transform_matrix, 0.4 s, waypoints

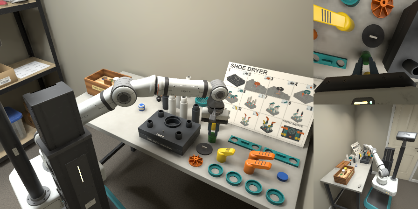R -406 -555 50, 0 -1 -100, 84 54 -1, 18. Base. Camera -858 155 752, 64 -54 -55, -67 -74 -4
matrix: -0.544 0.839 -0.003 -0.406 0.839 0.544 -0.005 -0.555 -0.003 -0.006 -1.000 0.050; gripper: 0.018
base: 0.000 0.000 0.000

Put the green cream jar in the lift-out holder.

matrix: -0.548 0.837 -0.004 -0.406 0.837 0.548 -0.011 -0.555 -0.007 -0.009 -1.000 0.057; gripper: 0.047
